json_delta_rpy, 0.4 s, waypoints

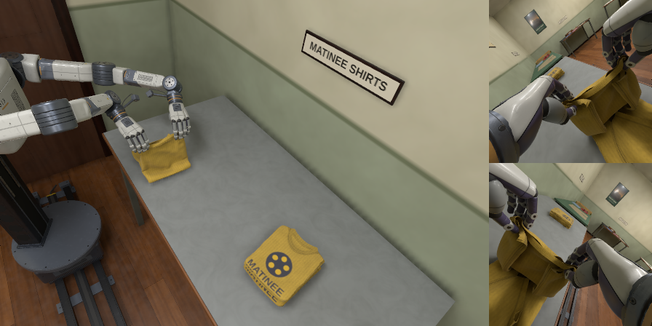R 588 -85 169, 26 -21 -94, 59 -74 33, 3, tips 16 40 122, 21 58 125, 4 59 124, -13 55 122, -27 57 109. L 719 -19 170, 1 -34 -94, -22 92 -33, 3, tips 16 -41 122, 21 -59 125, 4 -59 125, -13 -55 122, -28 -57 110. Base. Camera 806 -1031 1026, 15 69 -71, 99 -14 8

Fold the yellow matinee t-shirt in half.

{"right": {"position": {"x": -2.0, "y": 3.6, "z": 1.8}, "rotation": {"roll": -0.2, "pitch": -0.1, "yaw": 0.1}, "grip": 0.00, "thumb": {"thumb_x": 1.1, "thumb_y": 7.1, "thumb_z": -2.4}, "index": {"index_x": -0.4, "index_y": -5.2, "index_z": -1.7}, "middle": {"middle_x": 0.2, "middle_y": -1.8, "middle_z": -0.9}, "ring": {"ring_x": 0.0, "ring_y": -0.1, "ring_z": 0.0}, "little": {"little_x": 0.1, "little_y": 0.0, "little_z": 0.0}}, "left": {"position": {"x": -1.5, "y": 3.4, "z": 2.7}, "rotation": {"roll": -0.2, "pitch": -0.2, "yaw": 0.0}, "grip": 0.00, "thumb": {"thumb_x": 0.3, "thumb_y": -8.2, "thumb_z": -3.1}, "index": {"index_x": -0.3, "index_y": 6.6, "index_z": -2.1}, "middle": {"middle_x": 0.2, "middle_y": 1.5, "middle_z": -0.4}, "ring": {"ring_x": 0.0, "ring_y": 0.1, "ring_z": 0.0}}, "base": {"forward": -0.1, "left": 0.2, "turn_left": 0.1}}
